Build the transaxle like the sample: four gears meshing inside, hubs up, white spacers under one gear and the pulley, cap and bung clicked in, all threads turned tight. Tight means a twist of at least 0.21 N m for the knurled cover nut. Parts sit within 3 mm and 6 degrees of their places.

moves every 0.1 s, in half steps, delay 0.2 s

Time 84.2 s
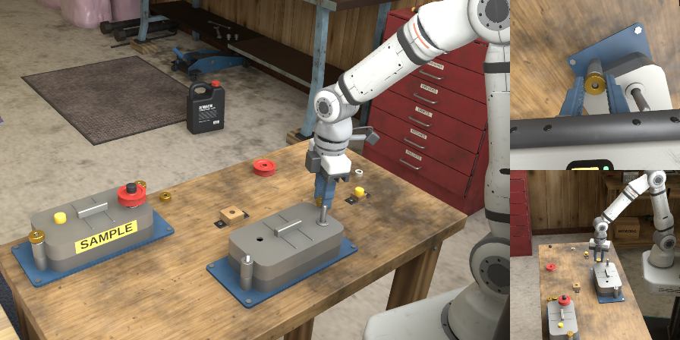C531 R549668499500600500521500402027e597547448

R502500501500594500500
R502500501500560500500
R502500501500524500500
hold
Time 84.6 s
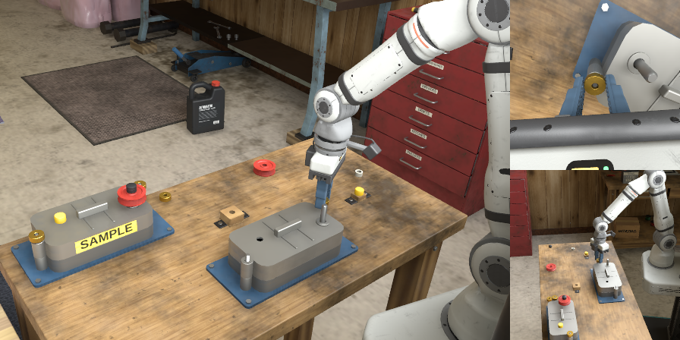C531 R549668499500600500453500412027e597547449

hold
R502502501500500500510
R502502501500500500508
hold
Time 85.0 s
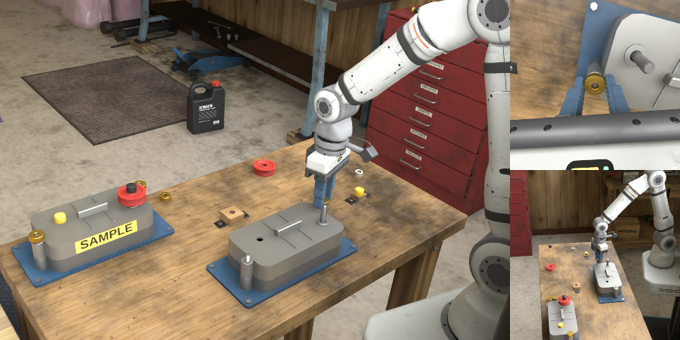C531 R549668499500600500444500417027e597547449

hold
R500498500500492500500
R500498500500452500500
R499498502500410500500
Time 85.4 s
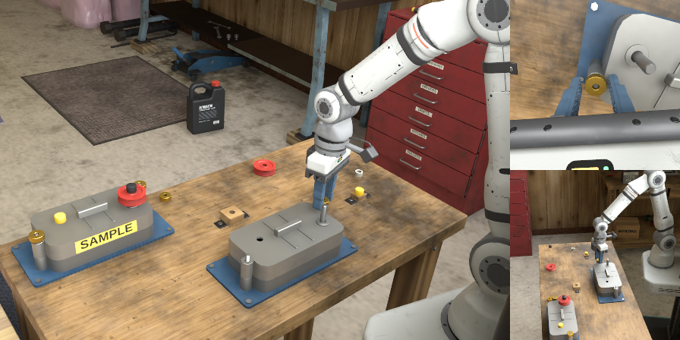C531 R550669499500600500444500417035e597547449

R498500499500388500500
R498500499500384500500
R500500500500382500500
R500500500500382500500
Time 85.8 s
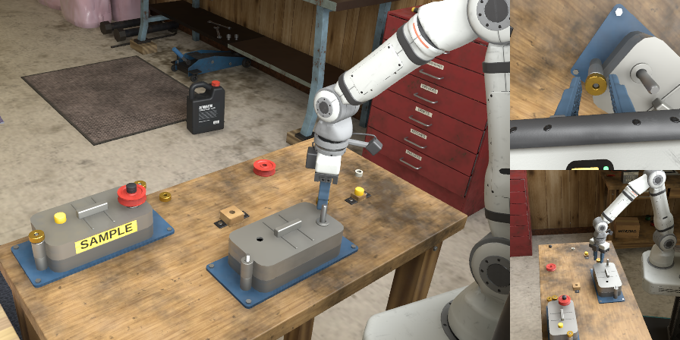C531 R549669499500600500492500400035e597547449

R500500500500382500500
R500500500500382500500
R500500500500382500500
R500500500500382500500
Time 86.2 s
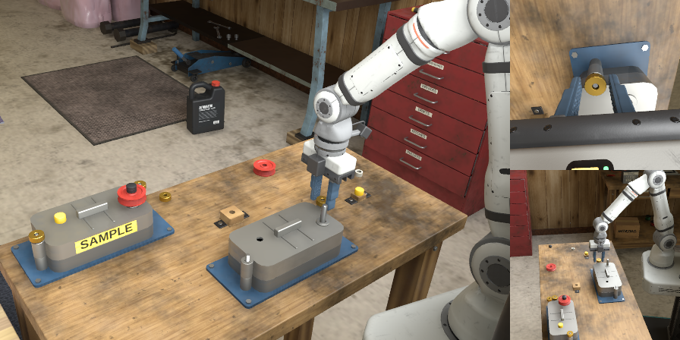C531 R549669499500600501569500427035e597547449

R500500500498382499500
R501498498498382499500
R500500500500382500500
R500500500500382500500
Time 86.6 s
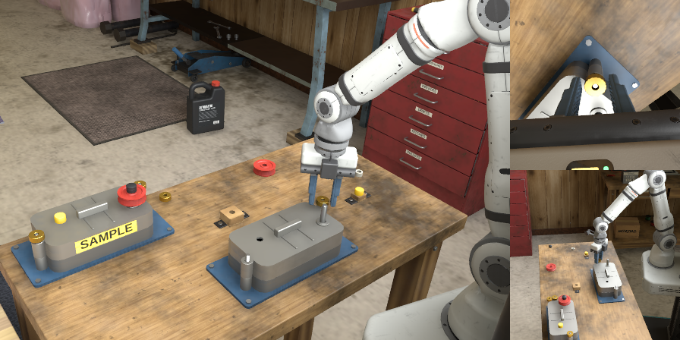C531 R549669499500600500600500502035e597547449

R500500500500382500500
R500500500500382500500
R501498498500382500500
R501498498500382500500
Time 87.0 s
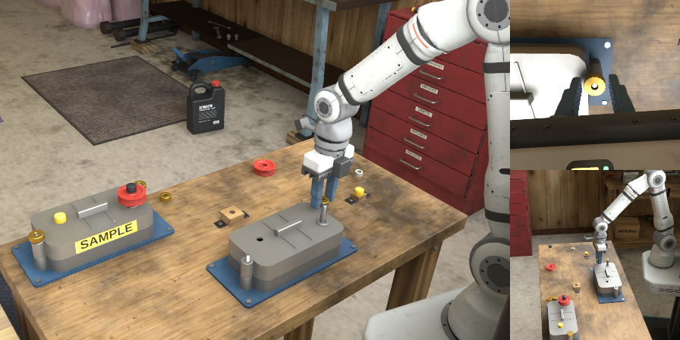C531 R549669499500600500565500576035e597547449

R500500500500382500500
R500500500500382500500
R500500500500382500500
R500500500500382500500
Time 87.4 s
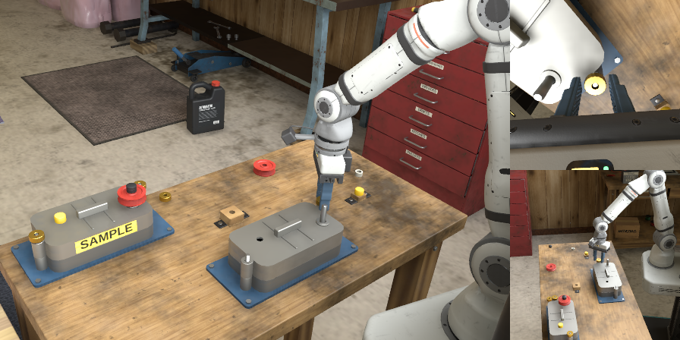C531 R549669499500600500487500599035e597547449

R500500500500382500500
R500500500500382500500
R500498500500382500500
R502500501500382500500
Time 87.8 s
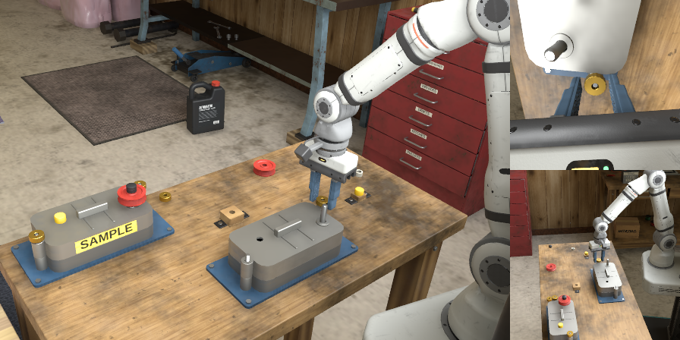C531 R549669499500600500418500557035e597547449

R502500501500382500500
R500500500500390500500
R500498500500430500500
R500500500500472500500
